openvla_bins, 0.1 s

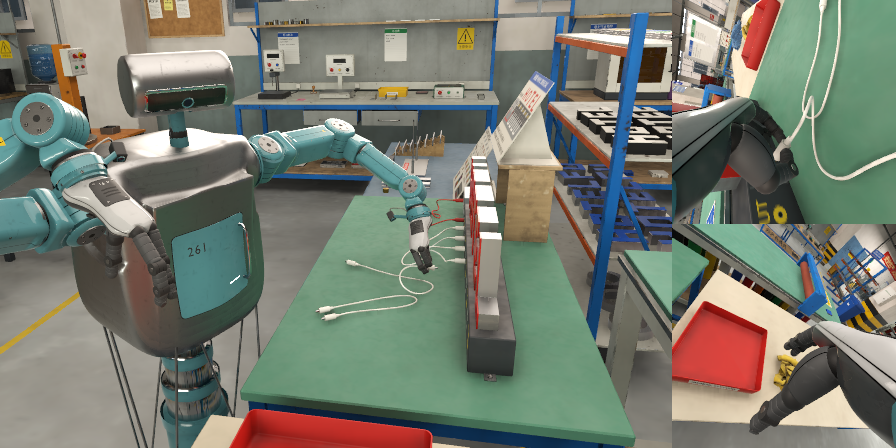R -256 73 695, 3 94 35, 81 18 -55, 96, tips 15 -12 123, 21 106 124, 4 106 125. L 245 123 1414, 39 89 24, 24 -35 90, 2, tips 17 -35 106, 19 -59 107, 6 -45 62. Base. Camera 675, -3 -94 -35

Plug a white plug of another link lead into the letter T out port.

128 128 128 128 128 128 255 128 128 128 128 128 128 128 128 128 128 128 128 128 128 128 0 128 128 128 128 128 128 128 128 128 127 140 128
